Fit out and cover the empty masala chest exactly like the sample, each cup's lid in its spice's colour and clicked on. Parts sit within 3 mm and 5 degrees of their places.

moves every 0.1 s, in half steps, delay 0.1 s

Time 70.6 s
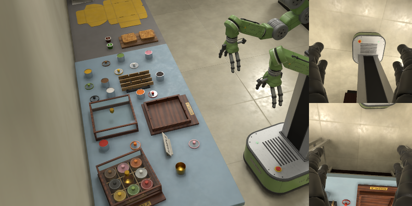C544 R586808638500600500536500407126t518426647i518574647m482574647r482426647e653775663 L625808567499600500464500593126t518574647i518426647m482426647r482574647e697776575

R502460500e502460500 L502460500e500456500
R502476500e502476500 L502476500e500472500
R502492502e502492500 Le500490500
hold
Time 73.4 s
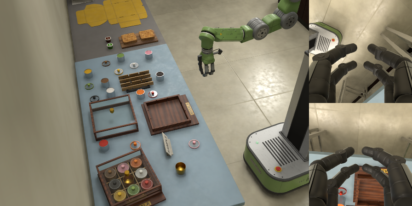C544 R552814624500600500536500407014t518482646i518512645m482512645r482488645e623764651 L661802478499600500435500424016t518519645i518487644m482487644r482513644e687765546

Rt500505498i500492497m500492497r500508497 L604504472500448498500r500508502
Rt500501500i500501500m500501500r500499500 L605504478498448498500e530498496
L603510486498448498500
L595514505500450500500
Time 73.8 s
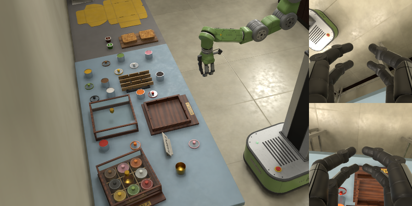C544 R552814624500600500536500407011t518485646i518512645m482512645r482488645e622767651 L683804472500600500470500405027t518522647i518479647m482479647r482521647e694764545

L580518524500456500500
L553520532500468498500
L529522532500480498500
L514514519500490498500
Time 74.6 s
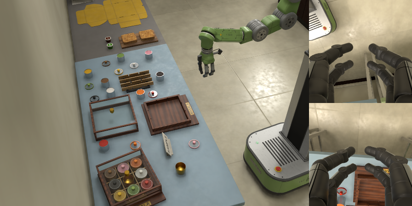C544 R552815624500600500536500407016t518484646i518515646m482515646r482485646e622767651 L699810477500600500502500400027t518522647i518479647m482479647r482521647e699770551

hold
R502498504 L502498504
R502498506 L502496504
hold
hold
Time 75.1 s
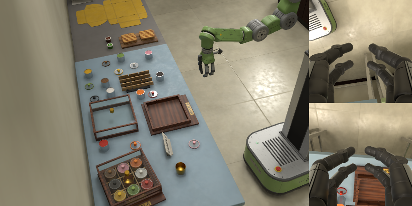C544 R552814624500600500536500407016t518484646i518515646m482515646r482485646e622767651 L699809477500600500501500400027t518522647i518479647m482479647r482521647e699770551

hold
B502499500
B506497499
B513495497
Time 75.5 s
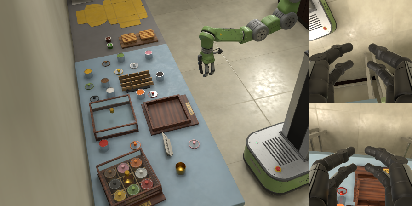C544 R551814624500600500535500406016t518484646i518515646m482515646r482485646e621767652 L698809477500600500501500400027t518522647i518479647m482479647r482521647e698770551

B520492496
B527489495
R494504502 B534486494
B539484492
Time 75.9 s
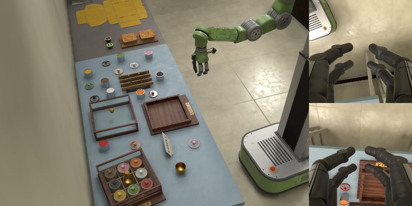C544 R539814627500600500534500406016t518484646i518515646m482515646r482485646e609767653 L684809478500600500500500400027t518522647i518479647m482479647r482521647e685770552

B544481491
B548480491
B551479491
B553477490
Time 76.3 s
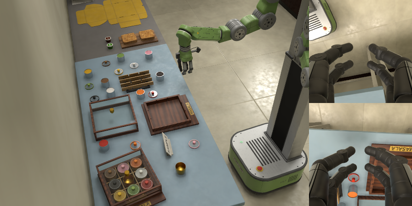C544 R516814632500600500531500405016t518484646i518515646m482515646r482485646e588767656 L657809479500600500497500400027t518522647i518479647m482479647r482521647e660770553

B555476489
B556476489
B556477489
B555477489
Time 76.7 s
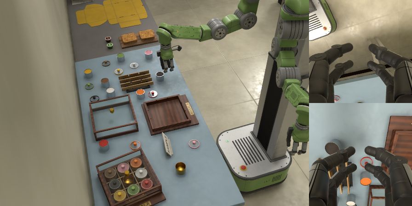C544 R493814639500600500529500404016t518484646i518515646m482515646r482485646e569767660 L629809482500600500494500400027t518522647i518479647m482479647r482521647e639770555

B554478490
B550479491
B547480491
B542482491
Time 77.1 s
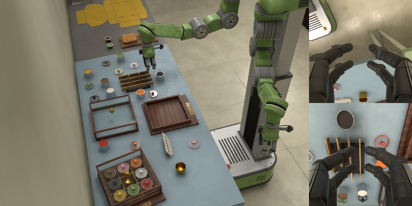C544 R469815646500600500526500403016t518484646i518515646m482515646r482485646e545767665 L600809485500600500491500400027t518522647i518479647m482479647r482521647e611770558

B537485493
B532487494
B526489495
B519492496
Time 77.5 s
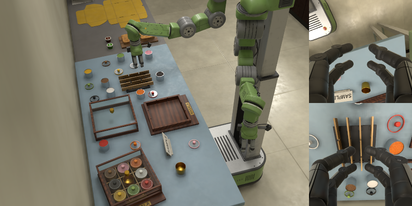C544 R452815652500600500524500403016t518484646i518515646m482515646r482485646e528767669 L580809488500600500489500401027t518522647i518479647m482479647r482521647e591770560

B512495498
L506500502
hold
hold
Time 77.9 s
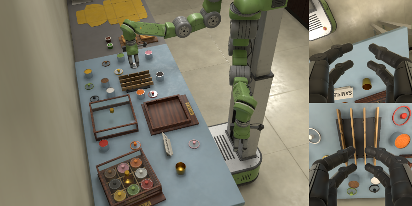C544 R448815653500600500523500403016t518484646i518515646m482515646r482485646e522767671 L574809489500600500488500401027t518522647i518479647m482479647r482521647e585770562

hold
hold
hold
hold
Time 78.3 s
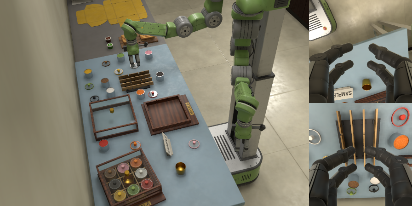C544 R448814653500600500523500403016t518484646i518515646m482515646r482485646e522767671 L575810489500600500488500401027t518522647i518479647m482479647r482521647e585770561

hold
hold
hold
R503520492500498500500
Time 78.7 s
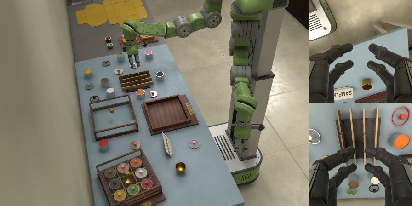C544 R448814653500600500523500403016t518484646i518515646m482515646r482485646e522767671 L575809489500600500488500401027t518522647i518479647m482479647r482521647e585770562

R501546482
R501572484500498500500
R501584490
R502574496498498502500
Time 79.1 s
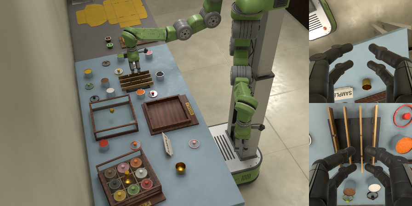C544 R448826650501600500524500403016t518484646i518515646m482515646r482485646e522771670 L575810489500600500488500401027t518522647i518479647m482479647r482521647e585770562

R502552500
R502526504
R504508504
R502500502
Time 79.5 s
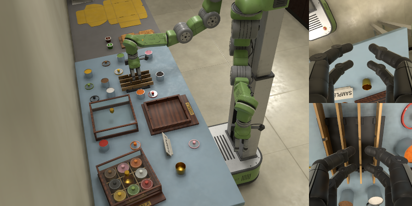C544 R448836649500600500525500403016t518484646i518515646m482515646r482485646e523776670 L575809489500600500488500401027t518522647i518479647m482479647r482521647e585770562

hold
R500502502
R498518502
R498532500
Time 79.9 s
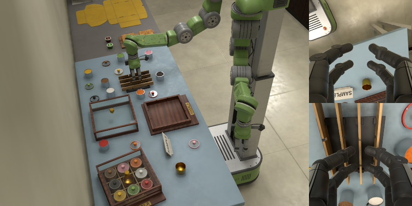C544 R448837649500600500525500403016t518484646i518515646m482515646r482485646e523776670 L575810489500600500488500401027t518522647i518479647m482479647r482521647e585770562

R500536500
R500532502t500503500i500498500m500498500r500502500
R500520502t500505500i500496500m500496500r500504500
R502508504
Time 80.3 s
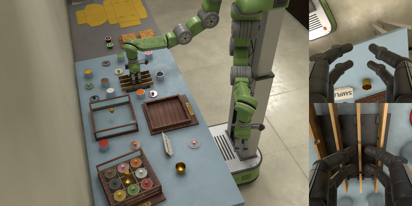C544 R447844649500600500525500403014t518485647i518515646m482515646r482485646e522778670 L575809489500600500488500401027t518522647i518479647m482479647r482521647e585770562

Rt500505500i500496500m500496500r500504500
Rt500505500i500496500m500496500r500504500
R502500502t500505500i500496500m500496500r500504500
Rt500505500i500495500m500495500r500505500
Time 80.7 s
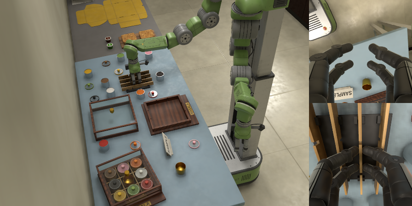C544 R447845649500600500525500403003t518491647i518510647m482510647r482490646e522778670 L575809489500600500488500401027t518522647i518479647m482479647r482521647e585770562

Rt500499500i500501500m500501500r500505500
Rt500507497i500490496m500490496r500509496
Rt500520489i500472484m500472484r500526484
Rt500530480i500459470m500459470r500539470
Rt500532478i500457466m500457466r500541467
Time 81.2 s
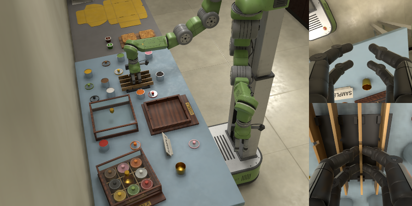C544 R447845649500600500525500403000t518493646i518508646m482508646r482493646e522778670 L575809489500600500488500401027t518522647i518479647m482479647r482521647e585770562

Rt500531478
R502496502t500530479
R502482500
R502466500r500540469
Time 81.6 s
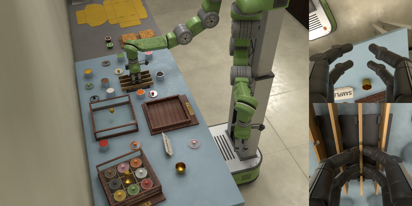C544 R448844649500600500525500403000t518494646i518508646m482508646r482494645e522778670 L575809489500600500488500401027t518522647i518479647m482479647r482521647e585770562

R505450492500496500500
R512438479500486500500
R527438458502472500500
R539446435502458500500
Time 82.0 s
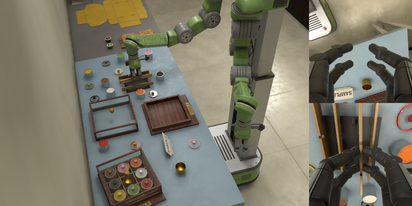C544 R449833646499600500532500405000t518494646i518508646m482508646r482494645e523776669 L575809489500600500488500401027t518522647i518479647m482479647r482521647e585770562

R546462420500448498500
R547474414500444498500
R549484412500442498500e515482467 Le500502500
R549490412500442498500
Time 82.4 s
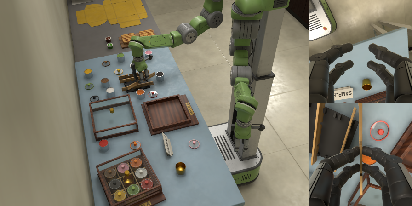C544 R459826628499600501566501425000t518494646i518508646m482508646r482494645e527773663 L575810489500600500488500401027t518522647i518479647m482479647r482521647e585770562

R549494414500442498500
R549498414498442500500
R551500412498442500500
R551502412498442500500
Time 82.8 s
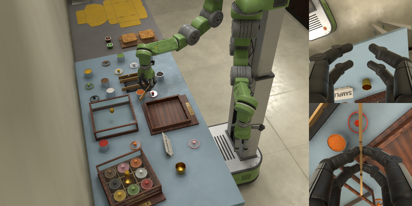C544 R469825608500600501592501461000t518494646i518508646m482508646r482494645e530770656 L575810489500600500488500401027t518522647i518479647m482479647r482521647e585770562

R549508412498444500500
R549512414498444498500
R548520420498446498500
R543530428498452500500
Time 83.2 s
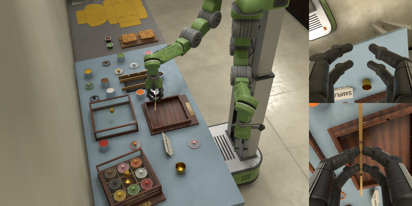C544 R480827588500600501600500503000t518494646i518508646m482508646r482494645e532768646 L575810488500600500488500401027t518522647i518479647m482479647r482521647e585770562

R528534452498468500500
R514532475498482500500
R506520494
hold
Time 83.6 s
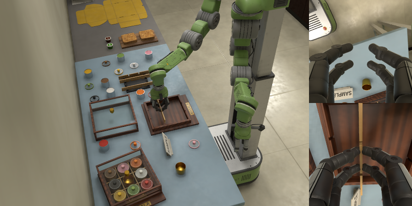C544 R485835578501600501597499525000t518494646i518508646m482508646r482494645e532768639 L575810488500600500488500401027t518522647i518479647m482479647r482521647e585770562

hold
hold
hold
R502500502
hold
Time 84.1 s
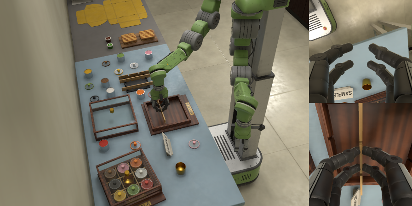C544 R485835578500600500597500525000t518494646i518508646m482508646r482494645e532769639 L575809489500600500488500401027t518522647i518479647m482479647r482521647e585770562

R500500502
hold
hold
hold
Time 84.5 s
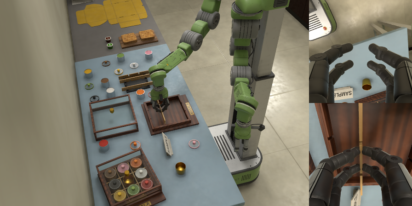C544 R485835578500600500597500524000t518494646i518508646m482508646r482494645e532769639 L575809489500600500488500401027t518522647i518479647m482479647r482521647e585770562

R502502504500498498500
R504506504500496496500
R502510504500496496500
R502512502
R500508502
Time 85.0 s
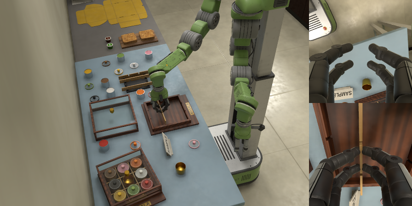C544 R485837578502600500596498527000t518494646i518508646m482508646r482494645e532769639 L575810489500600500488500401027t518522647i518479647m482479647r482521647e585770562

R498502502
R496502502
R496500500
R500502502
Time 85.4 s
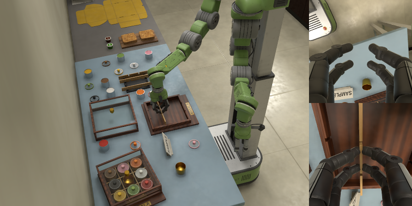C544 R485838578503600500596497527000t518494646i518508646m482508646r482494645e531769638 L575810489500600500488500401027t518522647i518479647m482479647r482521647e585770562

R502502504
R502502504
R502500502
hold
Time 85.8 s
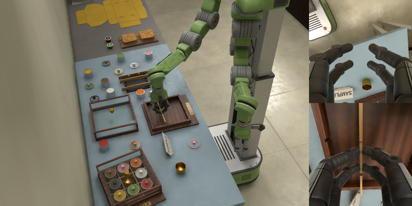C544 R485839578503600500596497527000t518494646i518508646m482508646r482494645e531769639 L575810489500600500488500401027t518522647i518479647m482479647r482521647e585770562

hold
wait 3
R502496504t500529480i500457465
hold
hold
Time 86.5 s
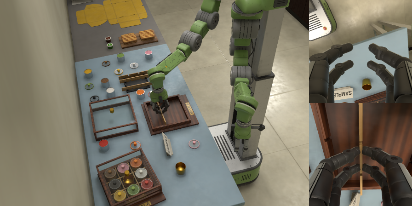C544 R485839578503600500596497527000t518494646i518508646m482508646r482494645e531769639 L575810488500600500488500401027t518522647i518479647m482479647r482521647e585770562

hold
R500510502
R500520502
R502524502
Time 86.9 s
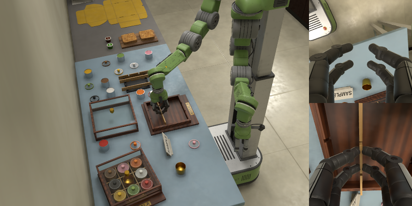C544 R485841578503600501596497527000t518494646i518508646m482508646r482494645e531770638 L575810489500600500488500401027t518522647i518479647m482479647r482521647e585770562

R502520502t500523486i500465476m500466477r500532478
R502512504t500508496i500487494m500487494r500512494
Rt500499500i500500501m500500501r500500501
Rt500499500i500501500m500501500r500499500
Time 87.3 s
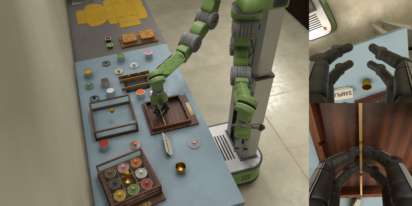C544 R485844578503600501596497527000t519493646i518509646m482508646r482493646e531770638 L575810488500600500488500401027t518522647i518479647m482479647r482521647e585770562

R500498502t500499500i500501500m500501500r500499500
Rt500499499i500502499m500502499r500499499
Rt500494499i500505499m500505499r500495499
Rt500493500i500506500m500507500r500493500
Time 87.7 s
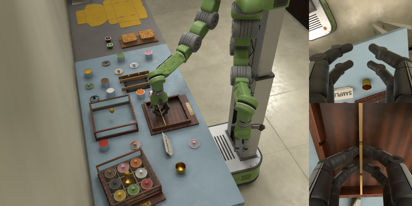C544 R485844578503600500596497527004t518491646i518511646m482511646r482491646e531770638 L575810489500600500488500401027t518522647i518479647m482479647r482521647e585770562

Rm500505501
Ri500502501m500502501
hold
hold
R502482502
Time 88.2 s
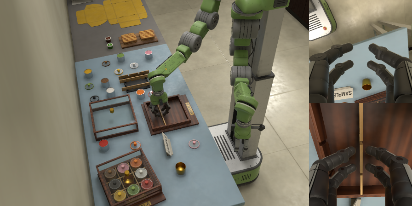C544 R485844578503600500596497527016t518484646i518516647m482516647r482484646e531770638 L575809489500600500488500401027t518522647i518479647m482479647r482521647e585770562

R500464506500502500500
R494460523500510500500
R483466543502520500500
R471474566502532500500
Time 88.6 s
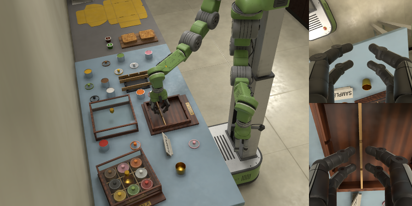C544 R484837581503600500598497521016t518484646i518516647m482516647r482484646e532770642 L575810488500600500488500401027t518522647i518479647m482479647r482521647e585770562

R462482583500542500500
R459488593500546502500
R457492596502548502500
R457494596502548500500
